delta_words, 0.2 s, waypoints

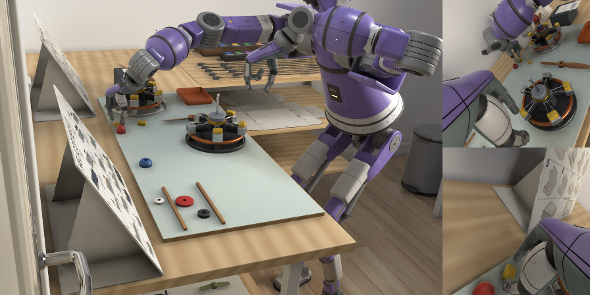R -289 636 1525, -1 100 0, -78 -1 62, 18, tips 15 23 124, 15 70 126, 6 43 74, -10 40 66. L 129 462 1387, 0 100 0, 98 0 -21, 18, tips 15 -25 125, 15 -70 126, 6 -44 74, -10 -40 66. Base. Camera 675, 2 43 90, 100 -6 0

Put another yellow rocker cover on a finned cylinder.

R down 11 tipaway 0 open 1t500500500i500500500m500500501r500500500 L right 0 close 1t500500500i500501500m500501499r500500499 B500500500
